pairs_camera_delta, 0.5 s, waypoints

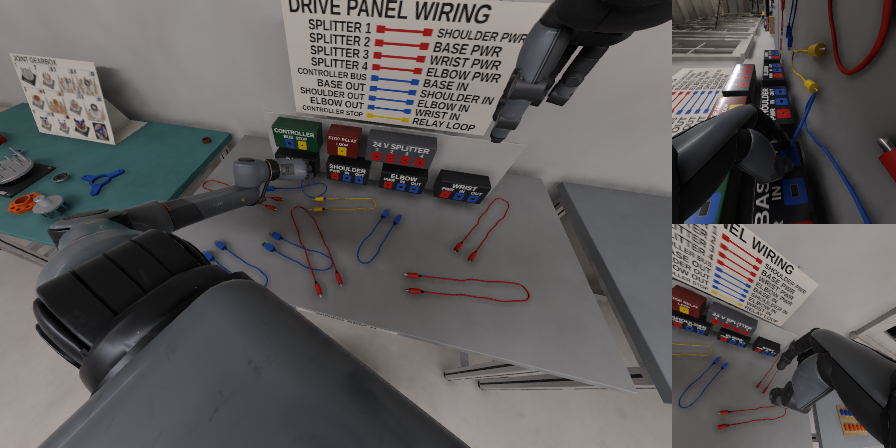R 202 -124 265, 0 60 80, 58 -66 49, 16, tips 17 24 124, 26 69 125, 6 44 75, -13 40 67. L -108 -185 801, 22 -27 94, -97 1 23, 0, tips 16 -35 123, 25 -58 124, 6 -45 64, -14 -43 56. Base. Head 35 54. Camera 584, 0 -60 -80

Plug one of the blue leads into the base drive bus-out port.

R: position x=+2 y=-4 z=+5 rotation rx=-0.3 ry=-0.1 rz=+0.1 grip=-1 thumb thumb_x=+0 thumb_y=+0 thumb_z=+0 index index_x=+0 index_y=+0 index_z=+0 middle middle_x=+0 middle_y=+0 middle_z=+0 ring ring_x=+0 ring_y=+0 ring_z=+0 | L: position x=+0 y=+1 z=+0 rotation rx=+0.3 ry=+0.0 rz=+0.2 grip=-1 thumb thumb_x=+0 thumb_y=+1 thumb_z=+0 index index_x=+0 index_y=-1 index_z=+0 middle middle_x=+0 middle_y=+0 middle_z=+0 ring ring_x=+0 ring_y=+0 ring_z=+0 | base forward=+0 left=+0 turn_left=-0.2
